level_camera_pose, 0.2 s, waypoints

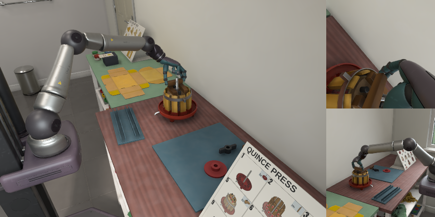R 32 548 1144, 14 93 -35, 93 0 36, 79, tips 16 2 125, 23 96 126, 6 97 125, -10 43 56, -22 42 51. Base. Camera 736, -3 53 85, 100 5 0
R508637536514593465593500536079t500500500i500500500m500500500r500500500l500500500 B500500500

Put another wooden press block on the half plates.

R508640536514593465593500536065t501513501i500493501m500496500l501499501
